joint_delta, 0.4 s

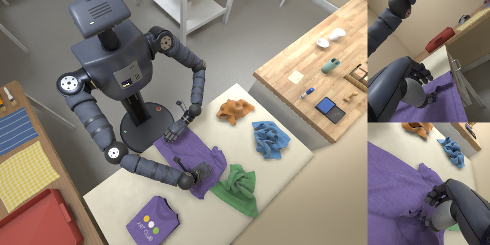R joints 75 6 -86 40 111 -59 -61, 650 18 864, 0 0 -100, 11 99 0, 28, tips 15 25 124, 21 68 125, 4 68 125, -13 69 122, -28 70 109. L joints 19 39 -46 110 97 -43 -62, 393 5 854, 5 -56 -83, -8 83 -56, 26, tips 15 -26 125, 21 -67 125, 4 -68 125, -12 -68 122, -28 -70 109. Torso joints 698. Base. Camera 684 -140 1839, -29 26 -92, 63 78 2

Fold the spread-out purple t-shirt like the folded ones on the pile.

R523567492633477518596501t500500500i500500500m500500500r500501499l500500500 L512596531575457509631499t500500500i500500500m500500500r500501500l501500500
